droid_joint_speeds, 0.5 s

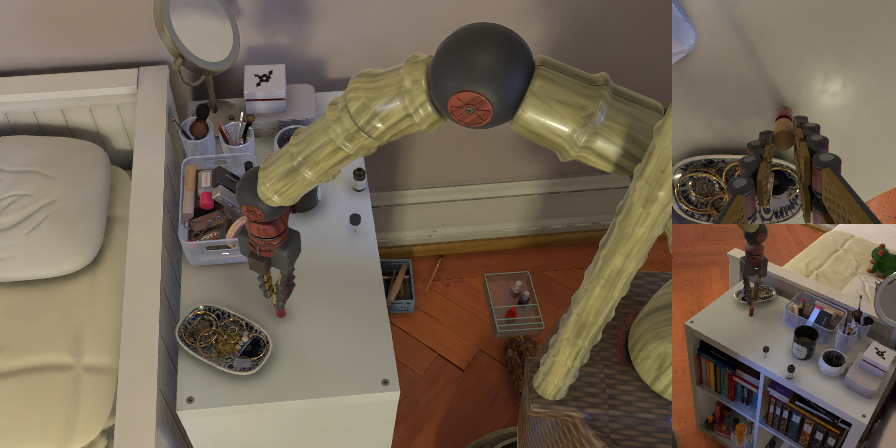R joints -76 36 31 76 0 36 -86, 184 620 88, 0 1 -100, -32 -95 -1, 18. Torso joints 267. Camera -471 441 1192, 59 6 -80, 10 -99 -1

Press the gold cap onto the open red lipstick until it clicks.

[0.00, -0.03, 0.00, 0.02, 0.00, 0.01, 0.00, 0.94, 0.000]
